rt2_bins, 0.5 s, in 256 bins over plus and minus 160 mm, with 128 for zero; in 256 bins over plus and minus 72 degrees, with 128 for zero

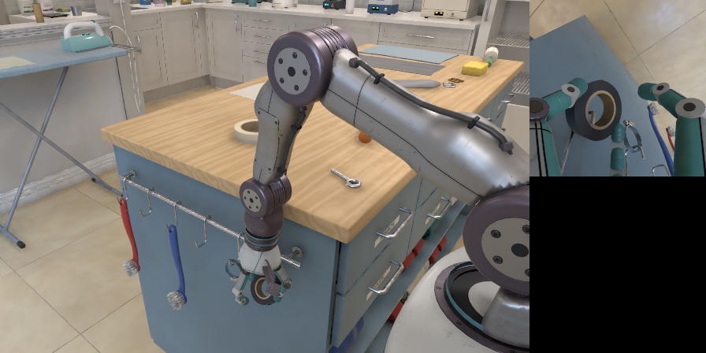R 438 -22 748, 11 -1 -99, 91 41 9, 59, tips 0 -40 123, 25 15 122, -34 20 123. Camera 61 420 1303, 55 -69 -47, -78 -62 -1

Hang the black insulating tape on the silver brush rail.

0 128 128 128 128 128 128 12 128 97 129 158 145 130 100 143 131
